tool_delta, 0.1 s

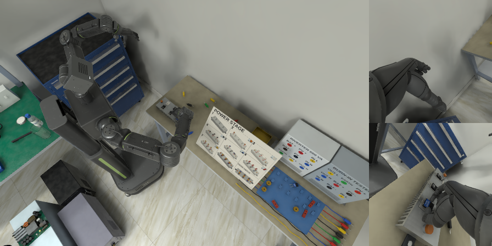R -119 1163 658, 8 99 9, -71 0 70, 8, tips 15 24 90, 15 52 92, 5 37 54, -8 35 48, -18 34 44. L -406 898 1085, 0 100 0, -83 0 -56, 81, tips 13 10 103, 18 -89 104, 3 -90 105, -11 -90 102, -24 -88 86. Base. Camera 1211, -6 88 47, 100 7 0

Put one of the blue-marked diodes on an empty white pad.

R501500504500500500492t500503498i501496499m500500500r500500500l500500500 L500500500 B500500500
